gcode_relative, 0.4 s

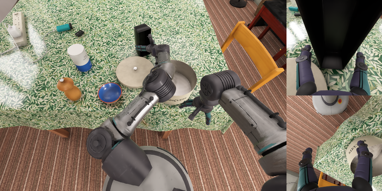R 275 24 150, 0 0 -100, 0 100 0, 83, tips 0 -50 96, 8 49 97, -8 49 97. L 490 418 76, 33 85 -41, 94 -35 0, 83, tips 0 50 96, 8 -49 97, -8 -50 97. Camera 31 43 586, 37 32 -87, 65 -76 0

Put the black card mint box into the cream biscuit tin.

T2 G91 G1 X4.2 Y12.6 Z-0.8 A0.0 B-0.1 C0.2 S75.7
T2 M100 (thumb) 0.0 -5.8 -0.7
T2 M100 (index) 0.0 6.9 -0.8
T2 M100 (middle) 0.0 6.4 -0.7
